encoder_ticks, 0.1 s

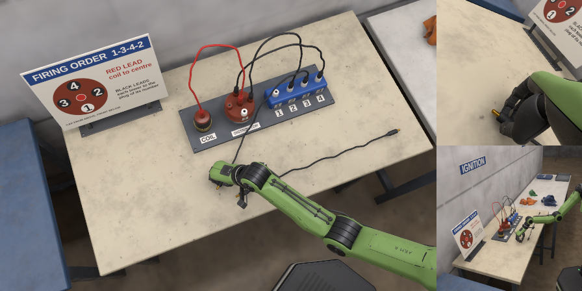R joints 41 -7 57 -63 -9, 692 -71 14, -2 0 -100, 98 20 -2, 9, tips 15 35 123, 23 60 125, 4 59 125, -10 40 59. Torso joints 789. Base. Camera 519 151 1242, 20 -24 -95, -78 -63 0
2515,1969,2702,1328,1950,9,15,35,123,23,60,125,4,59,125,-10,40,59,789,0,0,2048

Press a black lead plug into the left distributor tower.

2517,1972,2700,1322,1944,0,19,68,106,20,41,117,5,42,116,-10,41,57,789,0,0,2048
